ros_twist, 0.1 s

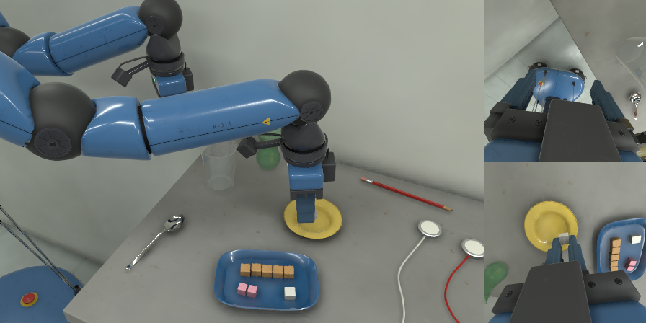R 689 -308 55, 11 -1 -99, -38 -92 -3, 15. L 532 -14 79, 0 0 -100, 0 -100 0, 94. Camera 408 -773 589, 26 73 -63, 94 -34 0

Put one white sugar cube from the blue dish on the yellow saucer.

right_twist: {linear: {x: 0.051, y: 0.055, z: -0.018}, angular: {x: -0.02, y: -0.03, z: 0.00}}
right_gripper: {position: 0.000}
left_twist: {linear: {x: 0.000, y: 0.000, z: 0.000}, angular: {x: 0.00, y: 0.00, z: 0.00}}
left_gripper: {position: 0.094}
